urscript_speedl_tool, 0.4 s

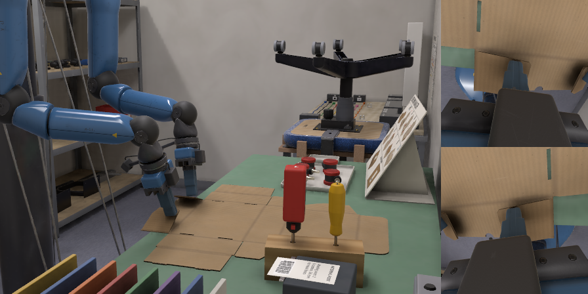R -129 444 1265, 24 95 19, -27 26 -93, 0. L -83 444 1422, 10 95 -29, -27 -25 -93, 0. Base. Camera 486, 0 22 98, 100 0 0

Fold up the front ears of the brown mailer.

speedl(in_tool([0.020, 0.076, -0.101, -0.07, 0.00, -0.01]), a=5) # right
rq_move(254) # right
speedl(in_tool([0.021, -0.076, -0.100, 0.08, 0.01, 0.02]), a=5) # left
rq_move(255) # left
set_base([0.000, 0.000, 0.000])
